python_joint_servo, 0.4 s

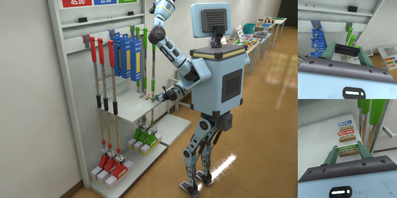R joints 61 -11 -110 60 -17 -62 -71, 500 158 38, 90 26 -36, 28 -96 0, 59. L joints 142 28 -70 77 76 -96 -137, 483 181 801, 87 -5 -50, -6 -100 1, 67. Torso joints 517. Base. Camera -865 1325 961, 69 -56 -46, -63 -78 0
right.servo_j([1.068, -0.191, -1.918, 1.046, -0.293, -1.077, -1.245])
right.gripper.move(0.059)
left.servo_j([2.483, 0.497, -1.230, 1.336, 1.330, -1.677, -2.383])
left.gripper.move(0.067)
torso.move(0.517)
base.move(0.000, 0.000, 0.000)

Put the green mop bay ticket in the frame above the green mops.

right.servo_j([1.117, -0.165, -1.918, 1.138, -0.245, -1.124, -1.270])
right.gripper.move(0.057)
left.servo_j([2.484, 0.497, -1.229, 1.336, 1.330, -1.677, -2.383])
left.gripper.move(0.058)
